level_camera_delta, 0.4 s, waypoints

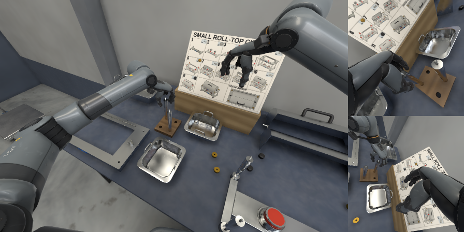R 210 249 437, 0 100 0, -40 0 92, 69, tips 17 4 124, 27 89 125, 6 89 125, -13 40 66. L -44 455 546, -1 100 1, -84 0 -54, 39, tips 17 -20 123, 26 -75 124, 6 -75 125, -13 -40 66. Base. Camera 603, 0 71 70, 100 0 0

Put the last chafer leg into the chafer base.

R500500500500500500499t500501500i500500500m500500500r500500500 L501503500500500500494t500496500i499505500m500507500r500500500 B500500500
